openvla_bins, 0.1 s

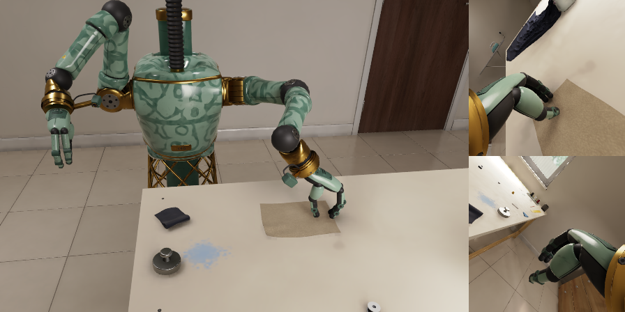R -353 12 780, 6 99 14, 24 13 -96, 25, tips 11 4 105, 17 36 99, 3 46 105. L 200 126 823, 0 89 47, -100 1 -2, 21, tips 13 -22 105, 18 -55 105, 3 -56 105. Camera 505, 2 -88 -47

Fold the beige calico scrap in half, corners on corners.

128 128 128 128 128 128 80 128 128 128 128 128 128 128 128 128 128 128 128 128 128 128 33 128 128 128 128 128 128 128 128 128
